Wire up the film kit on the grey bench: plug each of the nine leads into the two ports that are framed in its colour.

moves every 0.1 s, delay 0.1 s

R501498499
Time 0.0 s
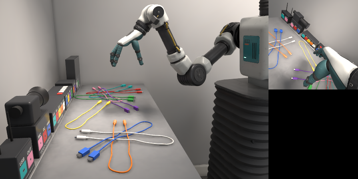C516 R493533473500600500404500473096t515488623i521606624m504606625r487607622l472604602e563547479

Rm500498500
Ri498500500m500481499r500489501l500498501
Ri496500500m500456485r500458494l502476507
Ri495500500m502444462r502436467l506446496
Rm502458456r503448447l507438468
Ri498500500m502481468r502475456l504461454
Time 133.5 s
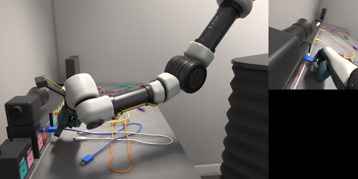C516 R440577402456590499491497600010t518529606i518564607m506544570r490541563l478540556e538531406

R507484500500498500500t499495500i498510501m500499504
R515480497500494500500i499505500
R522479493500489500500i500499499r500499501l500500501
R530482487499481501500
R537487482498474501500i500498500
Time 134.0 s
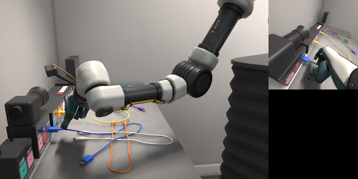C516 R449569399457590491475498597018t517524606i517571607m506543574r490540566l478540558e549538412

R543495478498468501500
R544502477498466501500i500499500l501499501
R539514480498469501500
R532523483498475501500
R521524488499484500500
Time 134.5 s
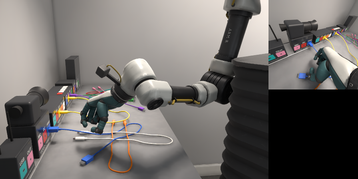C516 R470573388468589467428500569017t517524606i517570608m506543574r490540566l479539559e574546423

R513519493499491500500
R506510497499495500500
hold
R500499499500500500500
hold
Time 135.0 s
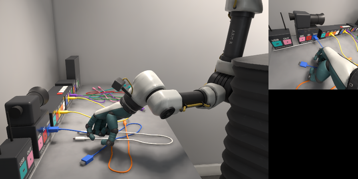C516 R473579386471588463422500562017t517524606i517570608m506543574r490540566l479539559e578547426

R500499498t500498500i500502500
R497501495500498500500
R493505491500496500500
R489511487501494500500
R487515484501493501500
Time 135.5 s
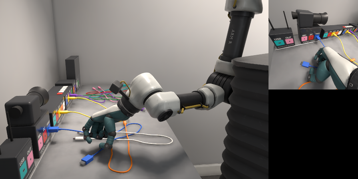C516 R470582383473589462418500558020t517523606i517572608m506543574r490540566l479539559e575547423

R491517488500495500500
R495515493
R499510497
R501505499500500501500t501505500i501495500
hold
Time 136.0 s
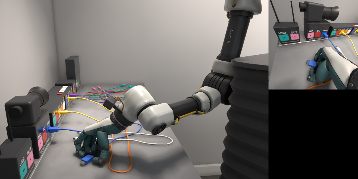C516 R467589379475588461416500554019t517523606i517571608m506543574r490540566l479539559e573546421

R501500500i500495500
Ri500495500
R500500500i500495500
Rt500502500i501495500
Rt500503500i501495500
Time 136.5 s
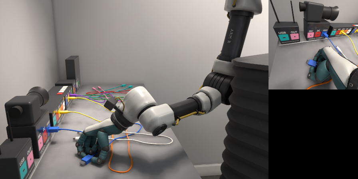C516 R467589379474588461416500554010t518528606i518562608m506543574r490540566l479539559e573546421

Rt499504500i500495500
Rt499501500i500499500
Rt500506498i501495497m500500499r500500499l500500499
Rt500511495i502489494m500500497r500500497l501500497
Rt501515493i503486492
Rm500500497r500500497
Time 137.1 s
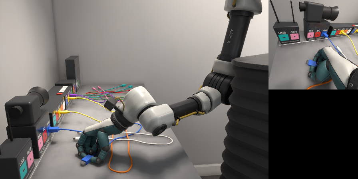C516 R467589379474588461416500554007t518530606i519561608m506543571r490540564l479539557e573546421

Rm500500497r500500497l501500498
Ri498485492m500500497l501500498
Rt500514493m500500497r500500497l500500498
Rm500500497r500501497l500500498
R500498499
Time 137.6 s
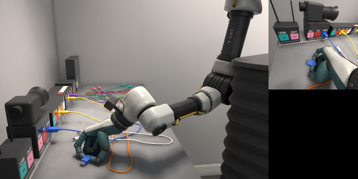C516 R467589379474588461416500554006t519531607i522561609m506543567r490540560l479539554e573546421

R500495499t500514493i499484491m500500497r500501497l500501498
R500488500t500512494i499486492
R501482500t500508496i498490495m500501498r500501498l500501498
R501479499t500506497i497491496m500501498l500501499
R501479499r500501499l500501499
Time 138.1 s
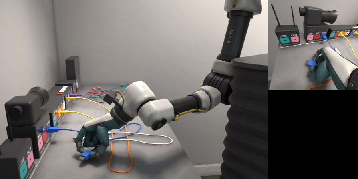C516 R467583379474588461416500554007t518531607i519561609m506544563r490541557l478541551e573546421

R501483499m500501499r500501499l500501499
R501489500i502490495
R500494499
hold
hold
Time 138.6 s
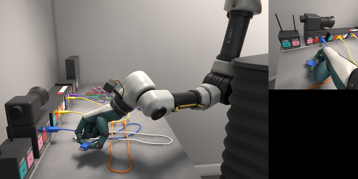C516 R467578379474588461416500554007t518531607i518561609m506545562r490542556l478541551e572546421

R501499500
hold
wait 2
R501499499t499507496r499501500
hold
hold
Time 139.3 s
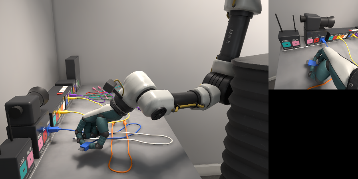C516 R467578379474588461416500554007t517531607i518561609m506545562r490543556l478542551e572546421

hold
hold
hold
hold
hold
R499491504500501500500
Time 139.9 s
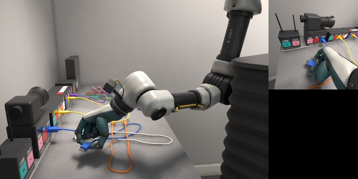C516 R467578379474588461416500554007t517531607i518561609m506545562r490543556l478542551e572546421

R497482511500503500500
R493475523500507500500
R489473535500511500500
R485479546501515500500
R483488554501517500500t499506497
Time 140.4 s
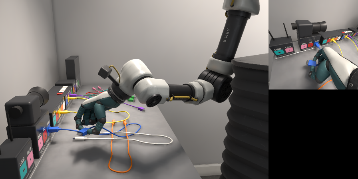C516 R463568391470588464423500564007t517531607i518561609m506545562r490543556l478542551e565544431

R482494558501519500500
R481496560501520500500
R481498560501519501500t500507496i502489494
R481498560501519501500
R481498560501520500500i502490495
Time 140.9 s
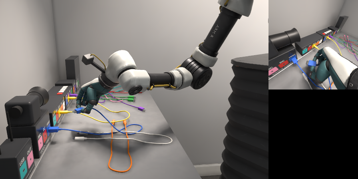C516 R452567424459588478450499587007t516531607i518561609m506545562r490543556l478542551e554535452

R480497559501520500500i502489494
R480497559501519500500t500509496i502488493
R480497560501519500500t500510495i502487492
R481497560501519500500t500512494i503485491
R482498557501519500500t501513493i504484490
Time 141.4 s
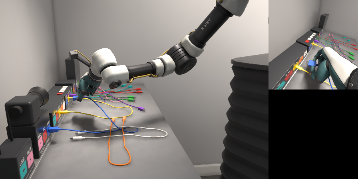C516 R441566457454589494484498599007t515531607i518561609m506545562r490543556l478542551e543524461

R486502549501516500500t501514492i504483489
R492509539501513500500
R499519523501508500500
R504526510
R505523502501501500500
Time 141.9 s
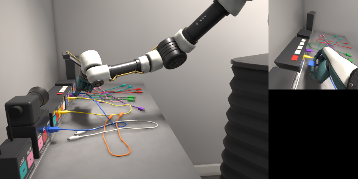C516 R436573479454589506508497600007t515531607i518561609m506545562r490543556l478542551e537523456

R505516500t500510495i503486492
R503507499t500506497i502490495
hold
Rt501506497
R501498499
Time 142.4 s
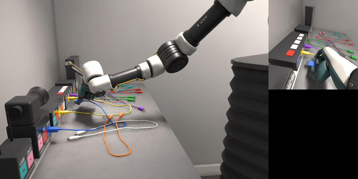C516 R437579479454589507508497600007t515531607i518561609m506545562r490543556l478542551e537524454

R500498499
R495497498500502502500
R490496497500504503500
R489497497500503502500
R491497497
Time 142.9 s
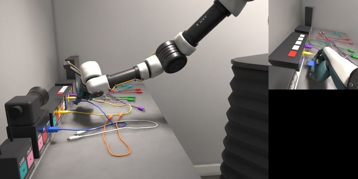C516 R433579479452588508512497599007t515531607i518561609m506545562r490543556l478542551e533523448

R494498498
R495498499
R494497500
R494497499
R496497499
